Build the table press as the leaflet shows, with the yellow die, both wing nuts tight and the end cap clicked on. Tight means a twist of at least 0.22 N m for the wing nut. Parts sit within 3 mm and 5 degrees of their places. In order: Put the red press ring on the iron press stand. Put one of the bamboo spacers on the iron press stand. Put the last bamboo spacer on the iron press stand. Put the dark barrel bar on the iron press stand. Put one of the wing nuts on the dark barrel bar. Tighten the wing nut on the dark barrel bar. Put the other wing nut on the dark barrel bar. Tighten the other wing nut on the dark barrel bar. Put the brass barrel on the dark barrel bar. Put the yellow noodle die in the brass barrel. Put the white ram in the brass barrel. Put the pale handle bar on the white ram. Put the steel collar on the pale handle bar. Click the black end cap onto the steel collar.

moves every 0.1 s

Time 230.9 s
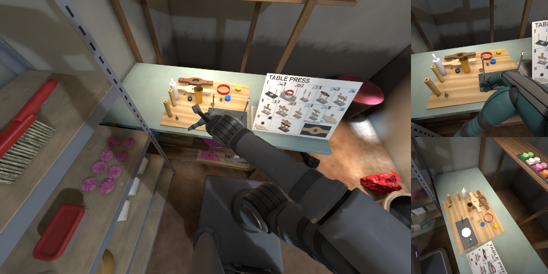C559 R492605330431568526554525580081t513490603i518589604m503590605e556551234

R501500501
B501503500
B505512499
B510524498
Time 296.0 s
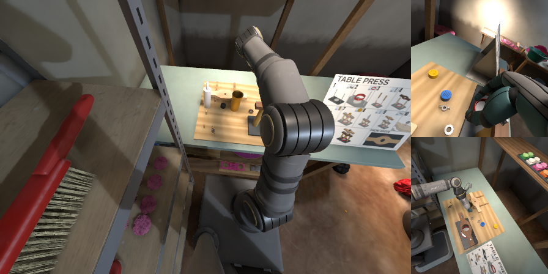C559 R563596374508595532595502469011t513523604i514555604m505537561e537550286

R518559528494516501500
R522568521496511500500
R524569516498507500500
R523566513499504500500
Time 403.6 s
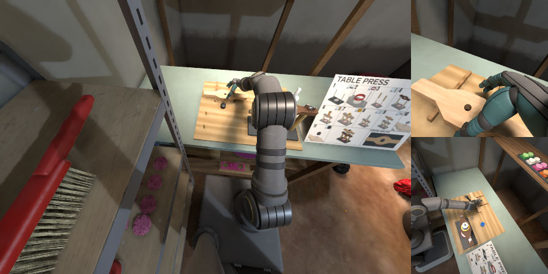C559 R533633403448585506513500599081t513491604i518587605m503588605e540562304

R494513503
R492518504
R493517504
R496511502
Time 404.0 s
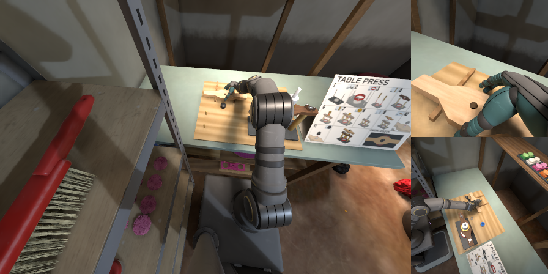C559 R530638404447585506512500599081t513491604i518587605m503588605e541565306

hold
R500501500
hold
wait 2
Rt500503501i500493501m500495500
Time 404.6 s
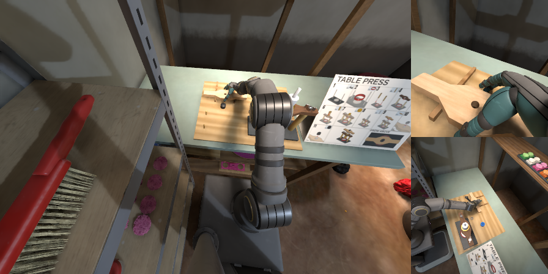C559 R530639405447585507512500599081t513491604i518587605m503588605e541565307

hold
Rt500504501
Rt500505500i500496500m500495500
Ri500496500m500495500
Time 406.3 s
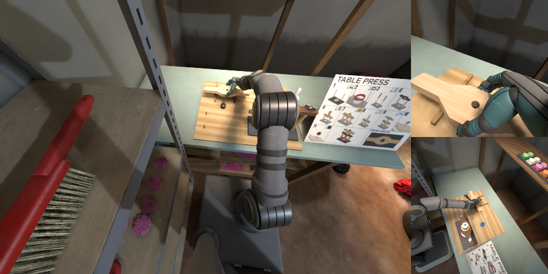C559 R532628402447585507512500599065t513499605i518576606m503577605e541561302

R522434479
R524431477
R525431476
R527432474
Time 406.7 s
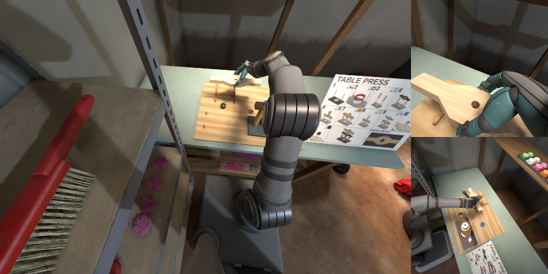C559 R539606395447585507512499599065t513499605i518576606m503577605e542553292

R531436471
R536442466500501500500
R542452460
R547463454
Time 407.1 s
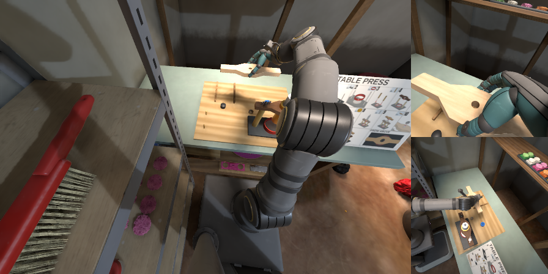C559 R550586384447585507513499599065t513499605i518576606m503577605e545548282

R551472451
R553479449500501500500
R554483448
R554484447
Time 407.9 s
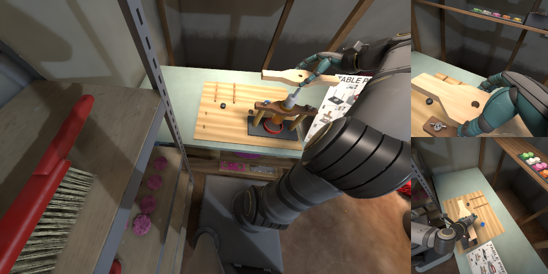C559 R583573352447585509514499599065t513499605i518576606m503577605e550544268

R513506489
hold
hold
R500500500
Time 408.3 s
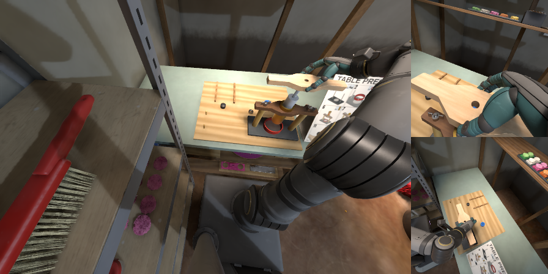C559 R586575349447585508514499599065t513499605i518576606m503577605e551544268

R500500500500501500500
hold
hold
hold
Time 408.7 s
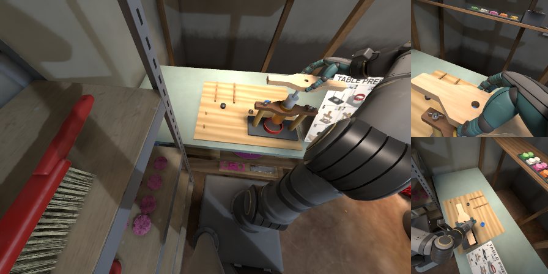C559 R586575349447585509515499599065t513499605i518576606m503577605e551544268

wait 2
R499503501499500500500
R498506501498500500500
R498508501
R499507501
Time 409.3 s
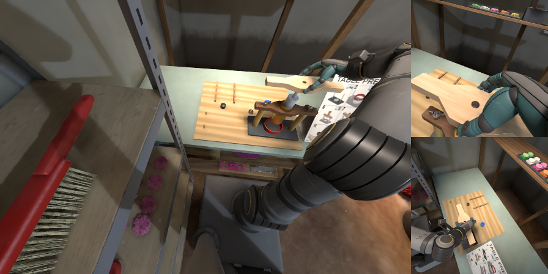C559 R585577349447585507515501599065t513499605i518576606m503577605e551544268

R499506500
R500505500
R500505500
R500505501
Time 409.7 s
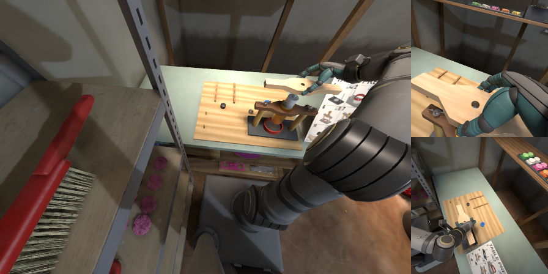C559 R585579349447585507515501599065t513499605i518576606m503577605e551544267

R500505501
R500504500
R501503500
hold
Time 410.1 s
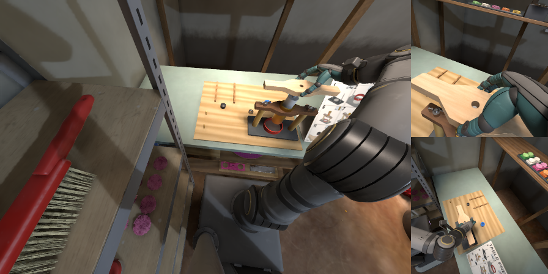C559 R585581349447585507515501599065t513499605i518576606m503577605e551544267

hold
hold
R500504500501500500500
R500508500
R500511500501500501500
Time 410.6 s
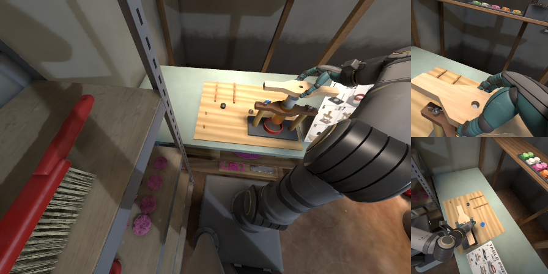C559 R585582349447585508515500599065t513499605i518576606m503577605e551544267

R501512501
R501513501
R501513501
R500512500
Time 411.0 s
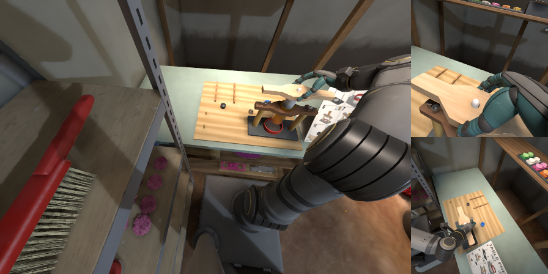C559 R585586350447584508515500599065t513499605i518576606m503577605e551544267

R500510500
R500507500
hold
hold
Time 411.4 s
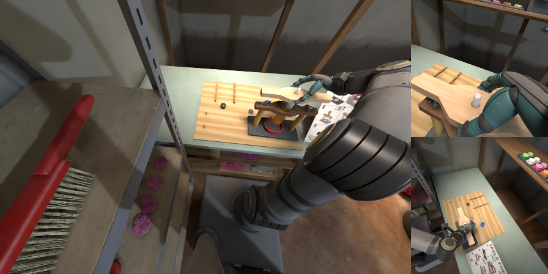C559 R585589349447584508515500599065t513499605i518576606m503577605e551544267

hold
Rt500512501i499493500m501495500
Rt499500500i499500500m500499500
Rt500499500i500501500m500501500
Rt500499500i500502500m500502500
Rt500499500i500502500m500502500
Rt500498500i500503500m500503500
Rt500493499i500508500m500509500
Rt500495500
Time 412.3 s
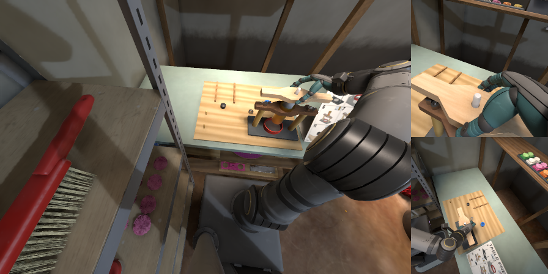C559 R585589349447584508515500599075t513494604i518582606m504582605e551544268

hold
Ri500501500
hold
hold
R501497500
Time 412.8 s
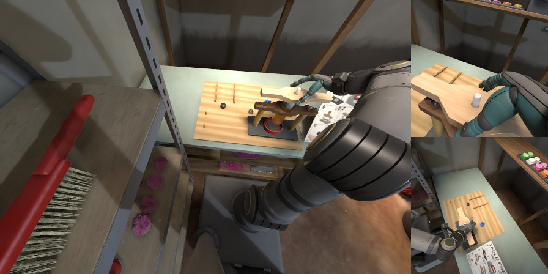C559 R585589349447584508515500599081t513491604i518587605m504588605e551544268

R503490500
R505485499
R506483499
R505486499
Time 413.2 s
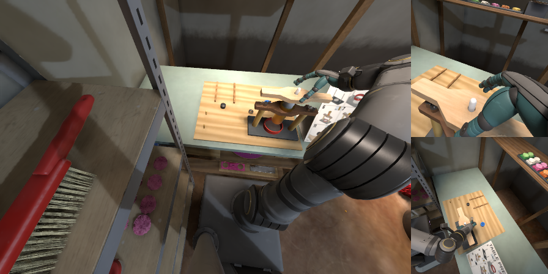C559 R586584349447584508515500599081t513491604i518587605m504588605e551544268

R503491499
hold
hold
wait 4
R501500501
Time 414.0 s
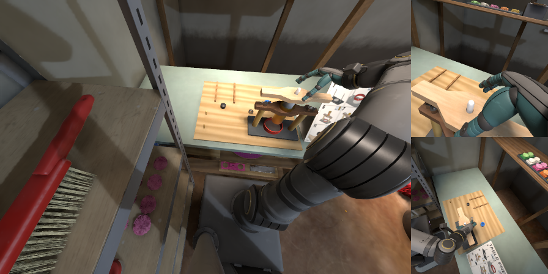C559 R587583349447584508515500599081t513491604i518587605m504588605e551544268

R501501502
hold
R500500501
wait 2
Rm500499500
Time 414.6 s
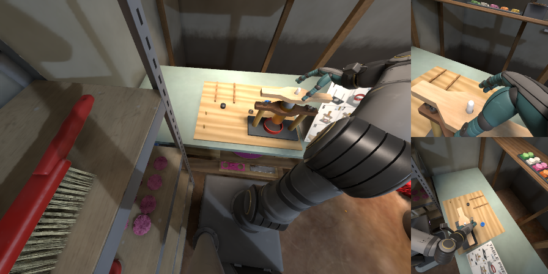C559 R587583349447584508515500599081t513491604i518587605m504588605e551544268

Ri498501500m500488500
Rt500499500i497502499m500466489
Rt500498499i496502499m501454470
Ri497502499m502463460
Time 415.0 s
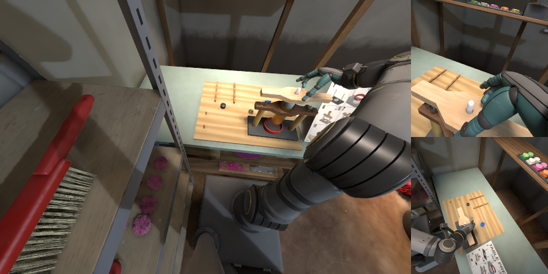C559 R587583349447584508515500599065t513489603i514588604m504547587e551544268

Rm502482468
Rm501495484
Rm500499494
hold
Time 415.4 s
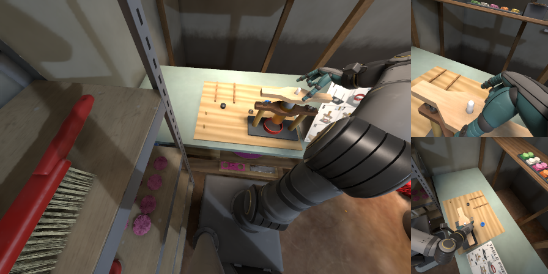C559 R587583349447584508515500599061t513490603i513589604m505537563e551544268

R502496503500501501500t500510501i499495501m500500499
R504490506499502503500t500516502i499489502
R506479514497506506500t500517501i500489501
R507468523495511508500t500514500i500488500e503506524
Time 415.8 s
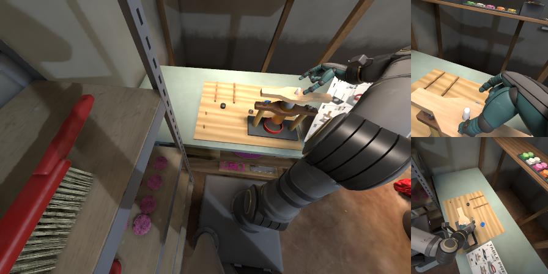C559 R588579352444582509519502598040t513505605i513578606m505537562e552545271

R500467531494517507500t500505500i500489500e499505520
R487475537493523501500t500502500i500495500
R473490537493527494500t500508500i500495500m500500499
R462505535493528487500t500502500i500498500m500499500
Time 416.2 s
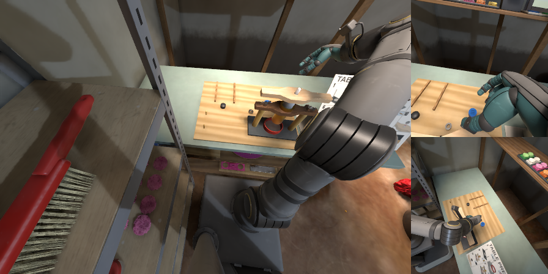C559 R584572364447583516544511589029t513512605i513569605m505537562e550545274

R455517532493527482500t500503500i500496500m500499500
R451523531493526478500t501510499i501487499m500500498
R449525531493526477500t500502500i500497500m500501500
R448525531494526477500t500498500i500501500
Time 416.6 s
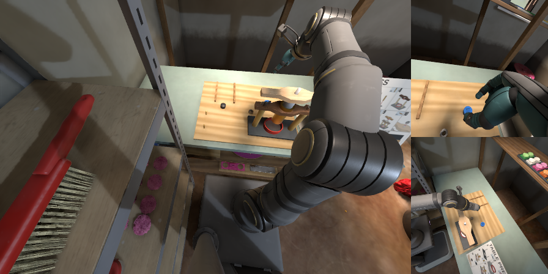C559 R568580374474595519570505571020t513517604i513562605m505537561e545544268

R449526532494526477500
R450526532494527476500m500500501
R451527532493527476500
R450527532493527477500i500501500
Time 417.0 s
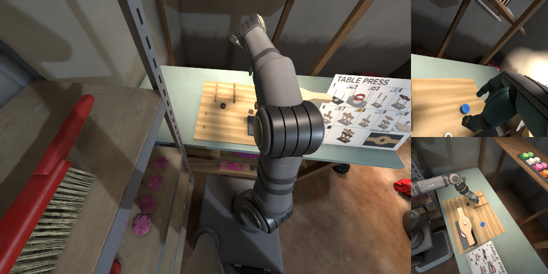C559 R552589385506599514588488547027t513512604i513566605m505537562e534548282

R453530529494527479500
R459533524497526481500
R468537518500525485500
R483543507506525491500
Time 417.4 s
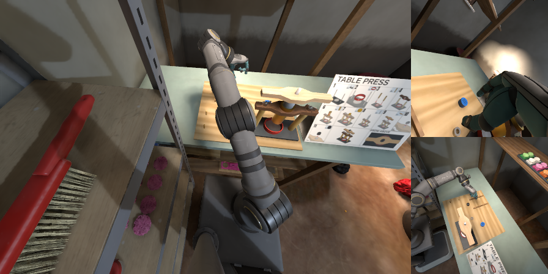C559 R540600392529595506593470519027t513512604i513566605m505537562e520568303

R498548496512525497500
R515548484519522503500
R528547475523519507500
R537546469526516510500
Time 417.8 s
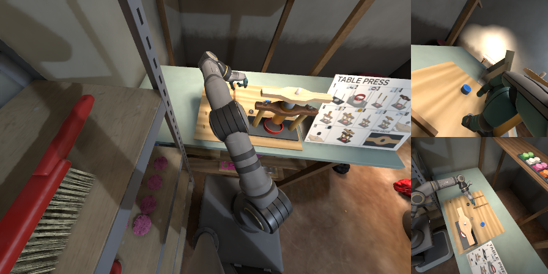C559 R545616388530594519595472489027t513512604i513567605m505537562e516571303

R540547465528515512500
R540547465528515512500
R538545466526514511500
R531537472521512509500
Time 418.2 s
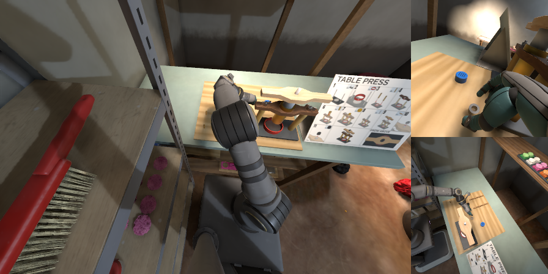C559 R557631378523587544594491468027t513512604i513567605m505537562e517561293

R523527479515509507500
R513515488509505504500
R507507494504503502500
hold
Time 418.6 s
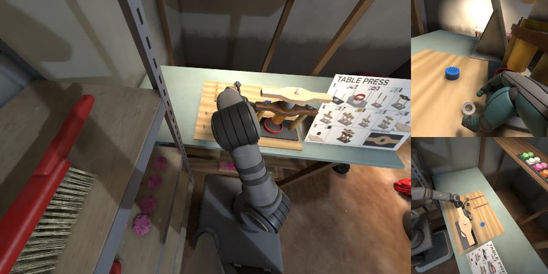C559 R561636374522583552592500461027t513512604i513567605m505537562e517559291

R501500500
hold
hold
R504507503
R507514505
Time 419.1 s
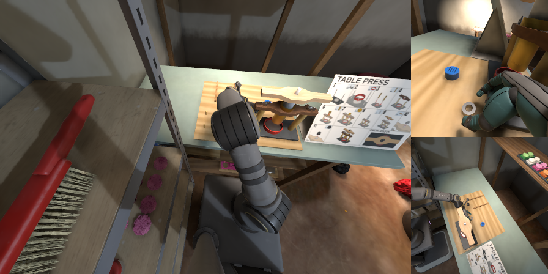C559 R562637374522583551592500461027t513512604i513567605m505537562e516559291

R508519506
R508518505
R505512503
hold
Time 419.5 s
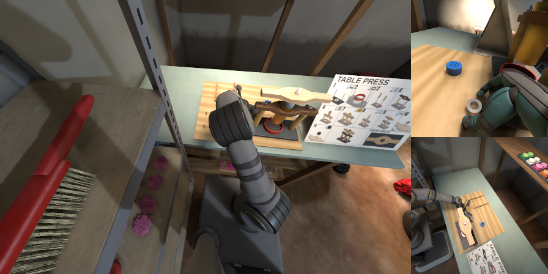C559 R564643376522583551592500461027t513512604i513567605m505537562e516563295

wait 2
Rt499503500i500497500
Rt499505500i500495500
hold
Rt499505500i500495500
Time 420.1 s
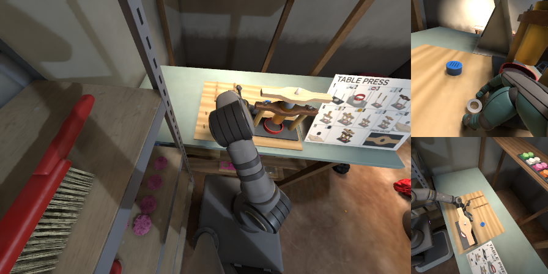C559 R564643376522583551592500461023t514515605i513563605m505537562e516563295

Rt499505500i500495500
Ri500495500
Rt499505500i500495500
Rt499505500i500494500
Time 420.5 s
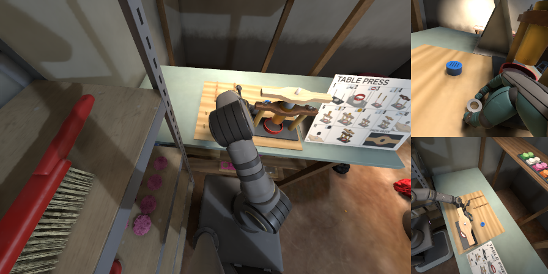C559 R564643376522583551592500461017t514518605i513558606m505537562e516563295

Rt499505500i500494500
Rt499506500i500494500
Rt499502499i500497499
Rt499507498i500493498m500500499
Rt500511497i501489496m500500497
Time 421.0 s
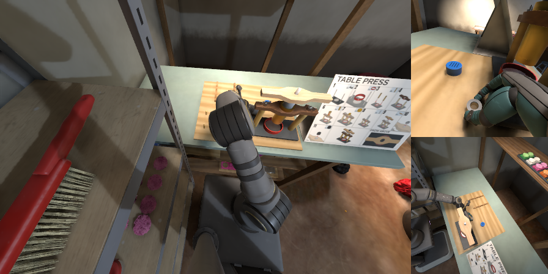C559 R564643376522583551592500461013t514520605i513555606m505537562e515563295

Rt500514497i502487496
R501500500m500500497
R500493501m500500497
R499484502499502497500
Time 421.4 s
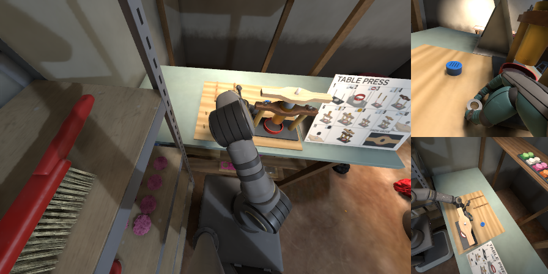C559 R564642376522583551592500461012t513521605i513554605m505537559e516563295

R495475506496506490500t500509498i500491498m500500497
R491471509493511482500t500506499i500494499
R488469513491515476500t501506499m500500497
R488467513490517475500t501507498i501492497
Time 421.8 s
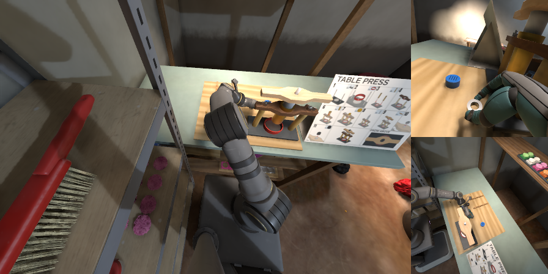C559 R562633378540581543586482453012t513521605i512555606m505537556e512568298

R494458510492515480500t501509498i501491497
R502448505494512488500t501510497i502490497m500501499
R512437499498508499500t501512497i502489497m500501499
R520431494501504507500t501513497i502488497
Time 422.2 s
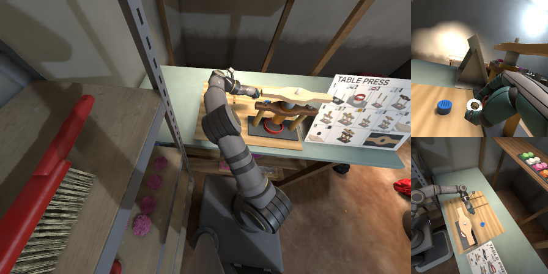C559 R562617380559575529574464443012t513521604i513554605m506538554e512574303

R525428491504502512500t501513497i502487496m500500499
R527427490504501514500
R528427490504500514500
R528427490504500514500
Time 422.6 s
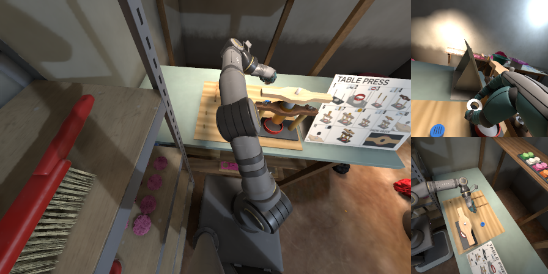C559 R570593377548582531577478440012t513521604i513554605m506538553e521562298

R527427489505500514500
R527428489505500514500
R527433487505498514500
R525440484504495512500
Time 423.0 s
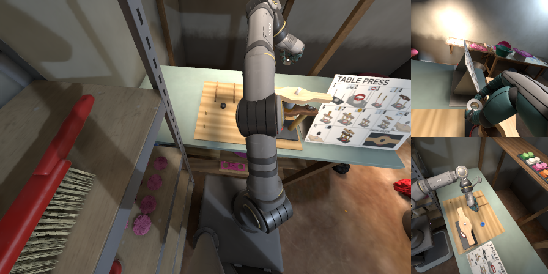C559 R578569373533587536579495439012t513521604i513554605m506538553e531558297

R522458477505489509500
R518478470505483505500
R513502464505477502500
R510522462504473499500
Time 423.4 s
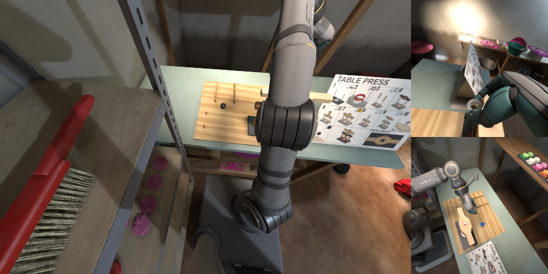C559 R584559364520587545588504453012t513521604i513554605m506538553e536548282

R506537462504470497500
R504543462504469495500e568498406
R501540467504472495500
R499532476503481496500
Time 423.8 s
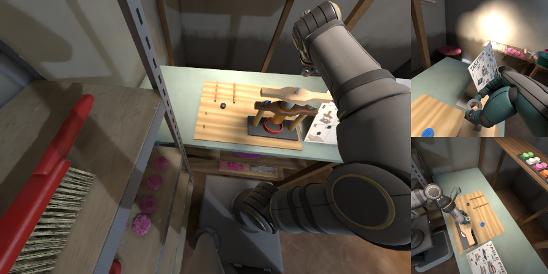C559 R586571352507584554599502486012t513521604i513554605m506538553e556544251

R498522487502489498500
R500513495
Rt501511497i501489497
Rt501507498i500493498
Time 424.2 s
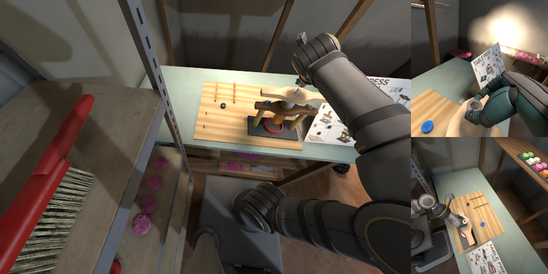C559 R585577349503583556600500495012t513521604i513554605m506538553e561546244

Rt501506499i500494499m500500501
R500500500
Rm500499502
R500503500499500499500
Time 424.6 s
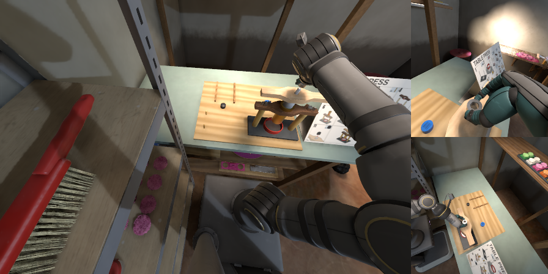C559 R585577349503583556600500495013t514521605i512555606m506537554e561547244

R500506499498500497500
R500509500
R500509500
R501508501
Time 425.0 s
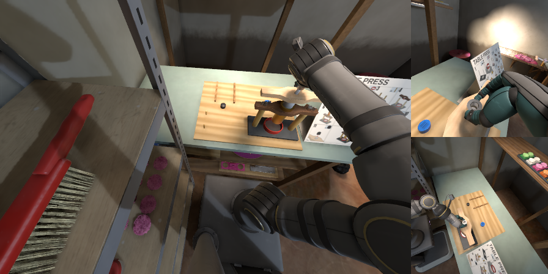C559 R585579349505584555600497495012t514521605i512555606m506537555e560546244

R501508500
R501508500
R501509500
R501509501
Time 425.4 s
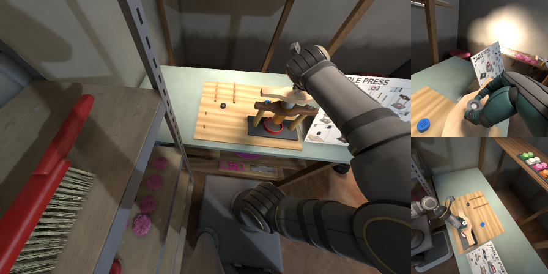C559 R585582348505584555600497495012t514521605i512555606m506537555e560546244

R501508501
R500507501
R500507500
hold
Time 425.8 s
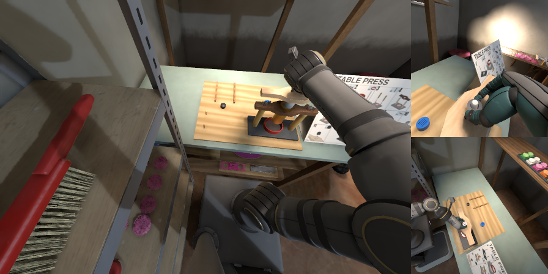C559 R585585349505584555600497495012t514521605i512555606m506537555e560546244

hold
hold
hold
Rt500503499i501496499
R501500501t499500500i500499500
